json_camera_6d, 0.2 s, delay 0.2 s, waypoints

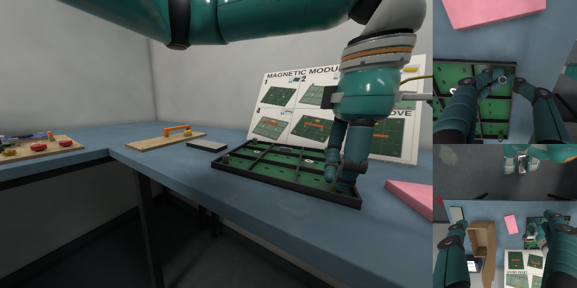R 232 -137 -47, 0 96 27, -84 -14 52, 126, tips 0 -75 146, 12 74 147, -12 74 147. L 188 52 218, 0 96 27, -55 23 -80, 5, tips 0 11 145, 12 -9 146, -12 -12 146. Base. Head 33 16. Camera 941, 0 -96 -27
{"right": {"position": [0.232, -0.137, -0.047], "rotation": [-0.538, 0.229, -0.811, -0.843, -0.145, 0.518], "gripper": 0.126, "thumb": [0.000, -0.075, 0.146], "index": [0.012, 0.074, 0.147], "middle": [-0.012, 0.074, 0.147]}, "left": {"position": [0.188, 0.052, 0.218], "rotation": [0.832, 0.149, -0.534, -0.554, 0.228, -0.801], "gripper": 0.005, "thumb": [0.000, 0.011, 0.145], "index": [0.012, -0.009, 0.146], "middle": [-0.012, -0.012, 0.146]}, "base": [0.000, 0.000, 0.000], "head": [0.569, 0.273]}

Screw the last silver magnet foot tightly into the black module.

{"right": {"position": [0.232, -0.136, -0.047], "rotation": [-0.539, 0.228, -0.811, -0.843, -0.145, 0.519], "gripper": 0.126, "thumb": [0.000, -0.075, 0.146], "index": [0.012, 0.074, 0.147], "middle": [-0.012, 0.074, 0.147]}, "left": {"position": [0.188, 0.053, 0.219], "rotation": [0.654, 0.203, -0.729, -0.756, 0.179, -0.629], "gripper": 0.000, "thumb": [0.000, 0.004, 0.142], "index": [0.012, -0.006, 0.144], "middle": [-0.012, -0.004, 0.143]}, "base": [0.000, 0.000, 0.000], "head": [0.566, 0.272]}
